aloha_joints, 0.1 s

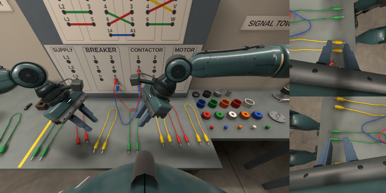R joints 100 32 -102 115 111 -54 -32, 348 16 155, -16 48 -86, 95 31 0, 26. L joints 99 71 -102 125 115 -68 -57, 336 186 146, -13 -48 -87, -97 26 0, 26. Torso joints 360. Base. Head 0 44. Camera 111 0 492, 72 0 -69, 0 -100 0
[1.728, 1.236, -1.781, 2.180, 2.009, -1.179, -0.996, 0.24, 1.753, 0.552, -1.773, 2.011, 1.940, -0.945, -0.560, 0.24, 0.360, 0.000, 0.000, 0.000, 0.000, 0.767]

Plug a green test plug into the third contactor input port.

[1.699, 1.179, -1.783, 2.147, 2.057, -1.276, -1.260, 0.24, 1.654, 0.480, -1.734, 1.915, 2.018, -1.079, -0.928, 0.24, 0.363, 0.000, 0.000, 0.000, 0.001, 0.767]
